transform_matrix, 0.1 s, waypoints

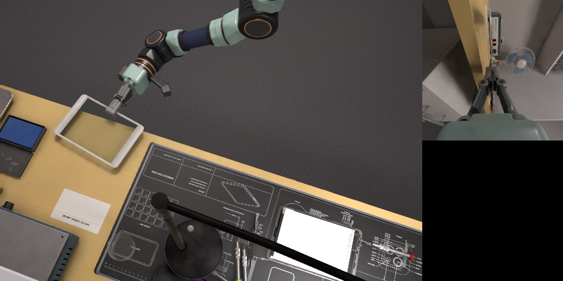R 307 -333 21, 98 -18 -1, 1 1 100, 0. Base. Camera 672 71 962, -36 -13 -92, -33 94 0
matrix: 0.183 0.008 0.983 0.307 0.983 0.006 -0.183 -0.333 -0.007 1.000 -0.006 0.021; gripper: 0.000
base: 0.000 0.000 0.000

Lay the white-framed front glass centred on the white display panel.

matrix: 0.184 0.006 0.983 0.307 0.983 -0.001 -0.184 -0.333 0.000 1.000 -0.006 0.037
base: 0.001 0.000 0.000
